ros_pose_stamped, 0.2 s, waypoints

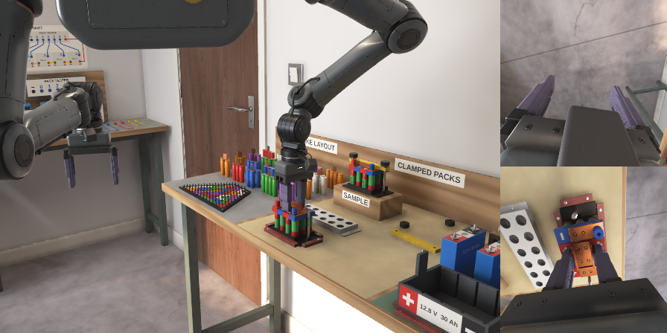R 232 -319 87, 0 0 -100, -41 91 0, 36. L 261 187 184, 0 0 -100, 0 -100 0, 94. Base. Camera -907 2 523, 95 -17 -27, -18 -98 -2
right_pose: {position: {x: 0.2320, y: -0.3190, z: 0.0872}, orientation: {x: -0.207, y: 0.978, z: 0.000, w: 0.000}}
right_gripper: {position: 0.0363}
left_pose: {position: {x: 0.2608, y: 0.1866, z: 0.1840}, orientation: {x: -1.000, y: 0.000, z: 0.000, w: 0.000}}
left_gripper: {position: 0.0940}
base: {forward: 0.0000, left: 0.0000, turn_left: 0.000}

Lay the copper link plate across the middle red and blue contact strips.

right_pose: {position: {x: 0.2325, y: -0.3190, z: 0.0880}, orientation: {x: -0.208, y: 0.978, z: 0.002, w: -0.001}}
right_gripper: {position: 0.0439}
left_pose: {position: {x: 0.2607, y: 0.1867, z: 0.1845}, orientation: {x: -1.000, y: 0.000, z: 0.000, w: 0.000}}
